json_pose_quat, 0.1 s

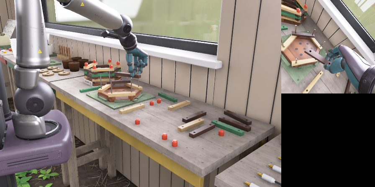R 459 211 144, -3 0 -100, 78 63 -2, 15, tips 15 34 125, 22 65 126, 2 64 125, -10 40 66, -22 39 60. Base. Camera 91 -819 422, 34 88 -32, 93 -36 -1
{"arm": {"position": [0.459, 0.211, 0.144], "rotation": [0.013, -0.432, -0.902, 0.004], "gripper": 0.015, "thumb": [0.015, 0.034, 0.125], "index": [0.022, 0.065, 0.126], "middle": [0.002, 0.064, 0.125], "ring": [-0.010, 0.040, 0.066], "little": [-0.022, 0.039, 0.060]}, "base": [0.000, 0.000, 0.000]}

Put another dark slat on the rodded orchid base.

{"arm": {"position": [0.409, 0.249, 0.152], "rotation": [0.018, -0.512, -0.859, 0.004], "gripper": 0.000, "thumb": [0.015, 0.048, 0.121], "index": [0.021, 0.059, 0.124], "middle": [0.003, 0.057, 0.122], "little": [-0.021, 0.039, 0.060]}}
